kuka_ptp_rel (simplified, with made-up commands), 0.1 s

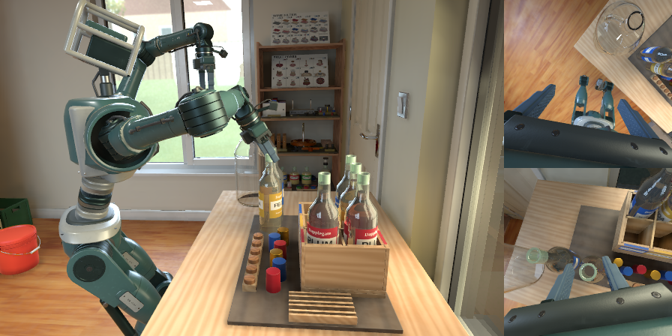R joints 118 59 -105 122 -101 78 68, 472 -240 265, 50 -4 -86, -7 -100 0, 50. L joints 154 29 -121 88 -38 99 -132, 388 151 460, 0 0 -100, 0 -100 0, 110. Torso joints 383. Base. Camera 30 -1167 509, 36 89 -26, 92 -38 -3

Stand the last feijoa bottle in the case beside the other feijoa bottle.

R: PTP_REL {A1 -0.81, A2 0.09, A3 -0.33, A4 0.25, A5 -1.01, A6 -0.56, A7 0.41}
